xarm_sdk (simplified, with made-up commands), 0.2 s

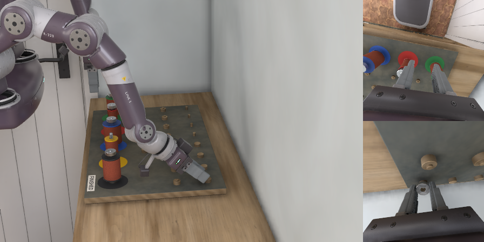R 595 -272 48, 71 16 -69, -21 98 0, 29. L 298 168 161, 0 0 -100, -1 100 0, 41. Base. Camera 428 -1650 798, 8 92 -39, 100 -10 -2
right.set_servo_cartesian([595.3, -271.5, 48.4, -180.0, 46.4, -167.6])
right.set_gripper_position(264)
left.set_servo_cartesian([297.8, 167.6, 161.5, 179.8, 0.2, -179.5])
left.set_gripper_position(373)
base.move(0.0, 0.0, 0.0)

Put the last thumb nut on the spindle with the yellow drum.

right.set_servo_cartesian([588.5, -267.0, 88.2, -168.4, 45.0, -151.3])
right.set_gripper_position(210)
left.set_servo_cartesian([297.3, 167.7, 161.6, 179.8, 0.3, -179.5])
base.move(-0.1, -0.1, 0.0)
